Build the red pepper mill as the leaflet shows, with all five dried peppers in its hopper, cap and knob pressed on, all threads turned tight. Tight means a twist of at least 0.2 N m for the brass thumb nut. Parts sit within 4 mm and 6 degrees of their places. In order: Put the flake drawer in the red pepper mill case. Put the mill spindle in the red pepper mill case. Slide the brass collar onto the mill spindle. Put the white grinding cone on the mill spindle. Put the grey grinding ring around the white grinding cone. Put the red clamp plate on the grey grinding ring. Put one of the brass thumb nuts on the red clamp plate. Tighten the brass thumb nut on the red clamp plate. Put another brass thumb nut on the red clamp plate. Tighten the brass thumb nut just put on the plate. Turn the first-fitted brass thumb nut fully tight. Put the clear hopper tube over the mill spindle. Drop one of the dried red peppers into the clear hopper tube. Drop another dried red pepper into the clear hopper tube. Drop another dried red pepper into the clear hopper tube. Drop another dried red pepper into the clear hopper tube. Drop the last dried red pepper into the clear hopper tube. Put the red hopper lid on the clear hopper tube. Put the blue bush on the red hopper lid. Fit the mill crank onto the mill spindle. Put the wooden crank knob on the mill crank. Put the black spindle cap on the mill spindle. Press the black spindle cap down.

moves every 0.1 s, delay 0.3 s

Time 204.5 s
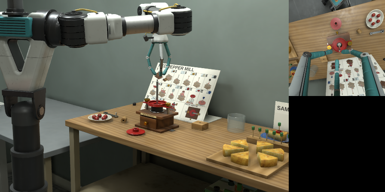C513 R521576712502600498486502599036t500476700i521513700m479512700e531511623

R507504492501477501500
R506506492501476501500
R507507492501476501500
R507508491501476501500
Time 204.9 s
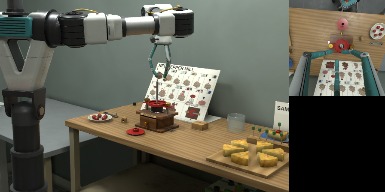C513 R524577710500600500460500592036t500476700i521513700m479512700e532512619

R507510491502476501500
R507513491502476501500e503504485
R507517491502477501500e502503487
R507523491502477501500
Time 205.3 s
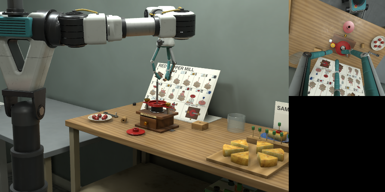C513 R526580707499600501436499577036t500476700i521513700m479512700e533514615

R506534493502480501500
R504544494502484501500
R502546496501490500500
R500541497
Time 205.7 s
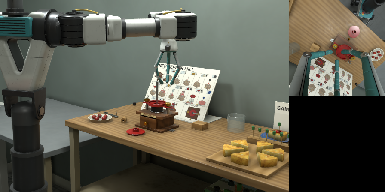C513 R529586705497600503418496557036t500476700i521513700m479512700e534515611

R499529499
R498519499
R498511499
hold
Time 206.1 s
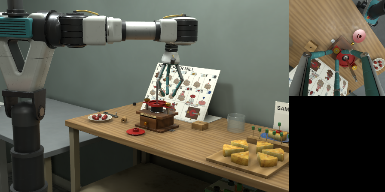C513 R530600704496600503411495544036t500476700i521513700m479512700e534520609

R499502499
hold
hold
hold
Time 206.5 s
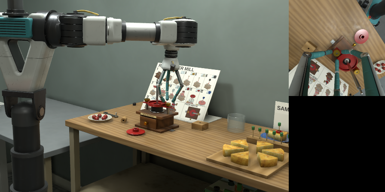C513 R530606704496600503410495544036t500476700i521513700m479512700e534521609

R498502499
R498506499
R498510499
R498510499
hold
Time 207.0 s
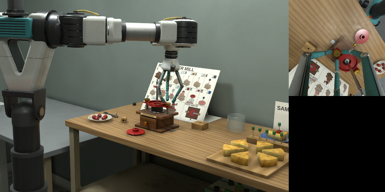C513 R531606704496600504410495544036t500476700i521513700m479512700e534521609

hold
R498500499
Rm499500500
hold
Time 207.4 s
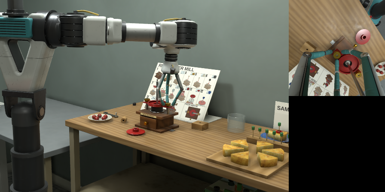C513 R530610703496600503410495544036t500476700i521513700m479512700e534522610

Rm499501500
Rt500506500i495496500m505498500
Rt500511500i491494500m510495500
Rt500508498i491494497m510495497
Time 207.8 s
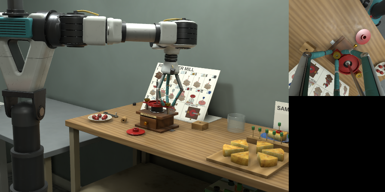C513 R530610703496600504410495544036t500476700i521513700m479512700e534522610

Rt500517494i479488492m521488492
Rt500526489i467481484m533481484
Rt500528489i465480483m535479483
hold
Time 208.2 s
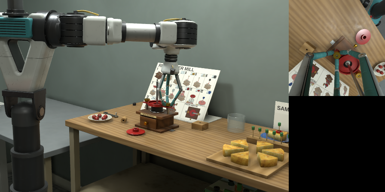C513 R530610703496600503410495544023t500482700i516509700m484509700e534522610

Rm533479483
Ri465481483
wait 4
R498497499
hold
Rt500526490i465482483m533478483
hold
hold
R498497499500503500500
R498497499500506500500
R498497499500508500500
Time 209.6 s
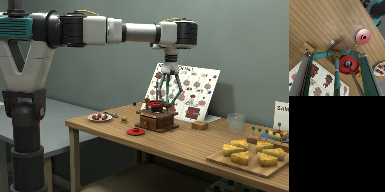C513 R530610703496600503410495544020t500484698i514508699m486509699e534523610

R498497499500509500500
R498497499500509500500i464483483m532477483
R498497499500510500500
R498497499499510500500
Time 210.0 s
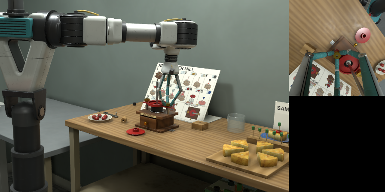C513 R530610704496600504413495550020t500484698i515507699m486509699e534523610

R498497499499510500500
R498497499500509500500
R498497499500509500500e500497500
R498497499500509501500i463484483m532476483
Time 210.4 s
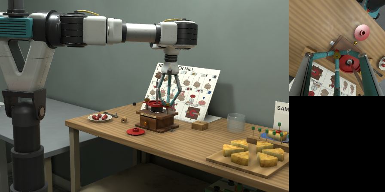C513 R530610703496600503419495559020t500484698i515508699m486509699e534523610

R498497499500509501500
R498497499500510500500
R498497499500510500500
R498497499499510500500
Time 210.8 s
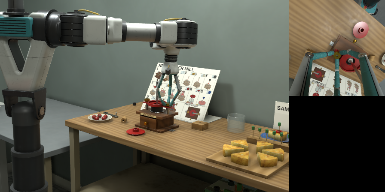C513 R530610704496600503426495567020t500484698i515508699m486509699e534522610

R498497499499509500500
R498497499500509500500
R498497499500509500500
R498497499500510500500i463485482m531475482
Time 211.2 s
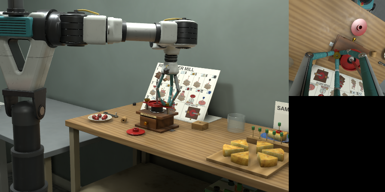C513 R530610703496600503433495574020t500484698i515508699m486509699e534522610

R498497499500510500500
R498497499500510500500
R498497499500509501500
R498497499499509501500
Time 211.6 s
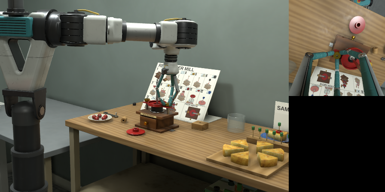C513 R530610703496600504441495581020t500484698i515508699m486509699e534522610

R498497499499509501500
R498497499500507500500
hold
Ri463487482m531473482
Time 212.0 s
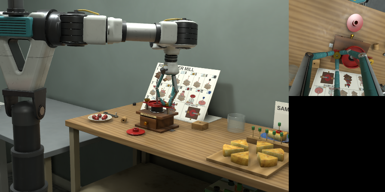C513 R530610703496600503449495586020t500484698i515507699m486509699e534522610

hold
hold
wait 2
R500497500i463488483m531472482
hold
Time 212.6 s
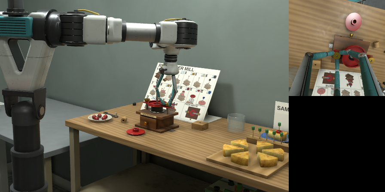C513 R530610703496600504453495588020t500484698i514507699m486510699e534522609

hold
R501496499504500504500t500522492i466491485m526473484
R502496498507503508500t500517495i472495490m519476489
R502496497506516509500t500513496i477498492m514479491
R501496498502530507500t500510497i480500493m511482493
R499496500498541506500t500507498i482500494m513493495
R498496502496546505500t501503500i484498495m512505499e500498501
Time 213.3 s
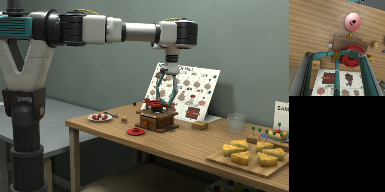C513 R530610703493599507454491588020t500483699i514507699m485509699e535522607

R498496502495547505500t500501500i486496495m507513501e500498502
R498496502495545505500t500501500i487495496m507513501e500497502
R498497502497533504500t501500500i487498496m508511500
Ri487500496m510508499
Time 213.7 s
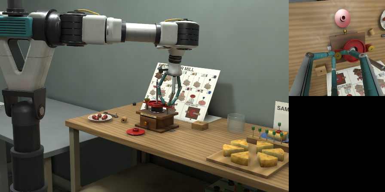C513 R531610703489599510492489599019t500486698i516510700m486495696e535523604

Rt500499500
hold
Ri487503497m509505499
Rt500503499i490501498m507502499
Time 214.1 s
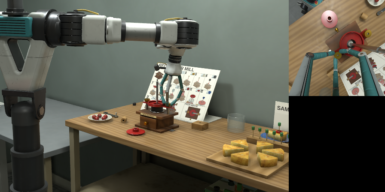C513 R530610703488599510531494595021t500485699i519505700m484503698e535522605

Rt500502499i491501498m506502499
R499496502t500498500i496503499m502505500
Rt500493501i500506500m497508501
R498497502t500492501i502507500m496508501
R498499500501490499500t500494501i503506500m495505501
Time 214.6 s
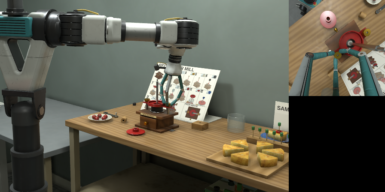C513 R530610703488599510533494594021t500484698i519504700m484503698e535522605

R497500499503471497500i502503500m497502500
R498499498505453495500t500499500
R498499499507443494500
R498499499507439493500t500501500
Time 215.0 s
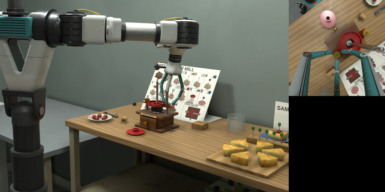C513 R531609704488599511528493596035t500476700i521512700m480512700e535522605

R498499498507438493500e500500500
R498499499507438493500
R499498499508438493500
R498499500504448493500
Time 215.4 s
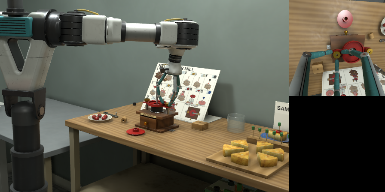C513 R530610703488599510465486593036t500476700i521512700m479512699e535522605

R497499501497467491500
R496500502494484491500
R496499502495495493500
hold
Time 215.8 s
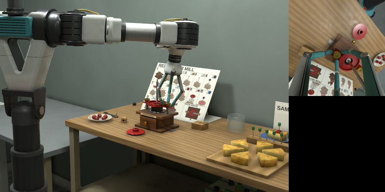C513 R531610703489599510415486551035t500476700i521512700m479512699e535523605

R499498498
hold
R499499499
hold
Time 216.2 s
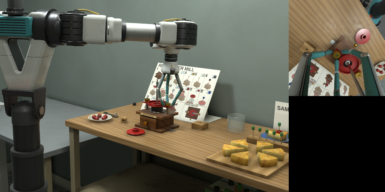C513 R530610704496600504411495544035t500476700i521512700m479512699e534523610

hold
R498499499e500498502
R498500499e500498502
Re500499502
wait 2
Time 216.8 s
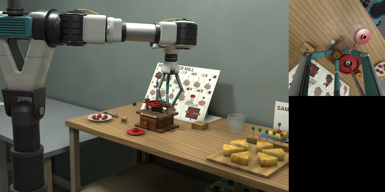C513 R530610704496600504411495545035t500476700i521512700m479512699e534523610

hold
Rt500503500i497498500m502499501
Rt500505500i493495500m507496500
Rt500505500i495497500m509495500
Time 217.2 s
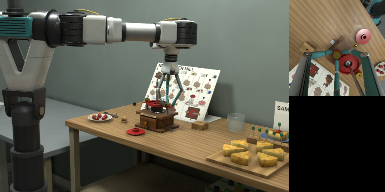C513 R530610704496600504411495545035t500476700i521512700m479512699e534522610

Rt500505500i495497500m505497500
Rt500501500i499500500m500500499
Rt500511496i486492494m513492494
Rt500520492i473485488m526485488
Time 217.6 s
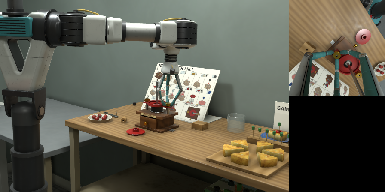C513 R530610704496600504411495545025t500481700i516509700m484509700e534522610

Rt500520492i473485488m527485489
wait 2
Rt500521493i470484487m528482487
Rt500524491i466482484m531480485
R498497499t500527489i463481481m534478482
hold
Ri463481482
Rt500526490m534477482
hold
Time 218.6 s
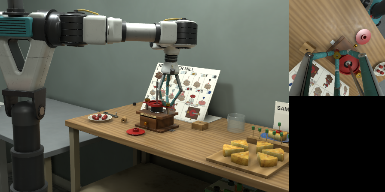C513 R530610704496600504411495544020t500484698i515508699m486509699e534522610

hold
R497497499500503500500
R497497499500506500500i462482482
R498497499500508500500
R498497499500509500500
R498497500500509500500i464484482m534476482
R498497500499509500500
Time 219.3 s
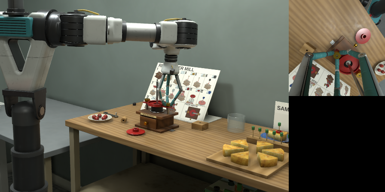C513 R530610703496600504412495548020t500484698i514507699m486510699e534522610

R498497500499509500500i462486482m533475482
R498497499500509500500
R498497499500510500500i461487482m532473482
R498497499500510501500
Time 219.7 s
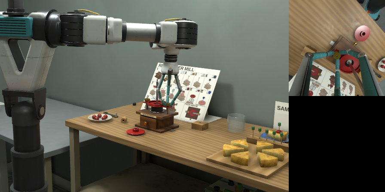C513 R530610703496600503417495556020t500484698i515506699m487511699e534522610

R498497500500510501500i461489482m531471482
R498497499500509500500
R498497499500509500500
R498497499500509500500
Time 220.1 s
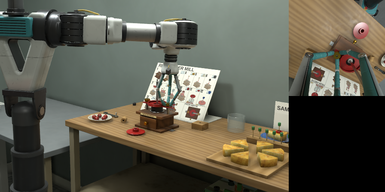C513 R530610703496600503424495565020t500484698i514507699m486510699e534523610

R498497499499510500500
R498497499499510500500
R498497499500510500500
R498497499500510500500
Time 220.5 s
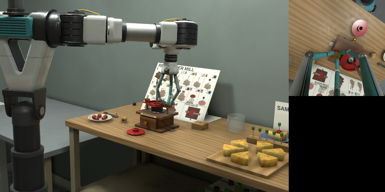C513 R530610703496600504431495572020t500484698i514507699m486510699e534523610

R498497499500510501500
R498497499500510501500i461488482m531471481
R498497499500509500500
R498497499500509500500
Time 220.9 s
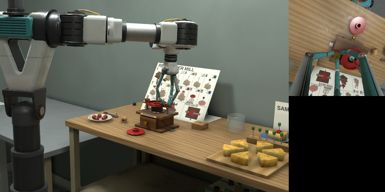C513 R530610703496600504439495579020t500484698i514507699m486510699e534523610

R498497499500510500500i460489481m530470481
R498498499499510500500e500496501
hold
R498497500500504500500
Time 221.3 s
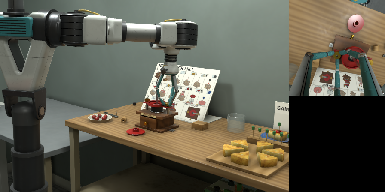C513 R530610703496600504447495585020t500484698i514507699m486510699e534523609

Ri460490482m530469481
hold
hold
R500497498504501505500t500519494i467495487m522473487
